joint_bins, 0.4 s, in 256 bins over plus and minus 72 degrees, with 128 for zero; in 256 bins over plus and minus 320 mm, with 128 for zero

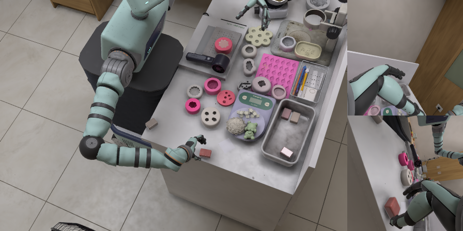R joints 18 89 -16 107 -63 58 56, 468 -328 47, 44 18 -88, -18 98 11, 55, tips 13 5 105, 18 74 105, 3 73 105. L joints 81 73 -30 116 109 -53 100, 515 70 395, -12 -92 -37, -99 12 2, 81, tips 13 10 103, 18 -89 104, 3 -89 105. Torso joints 139. Camera 769 -886 1547, -27 39 -88, 91 41 -10

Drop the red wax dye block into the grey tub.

137 119 118 122 120 128 128 143 128 129 128 128 125 128 128 125 128 128 128 128 128 128 128 128 255 128 128 128 128 128 128 128 128 128 128
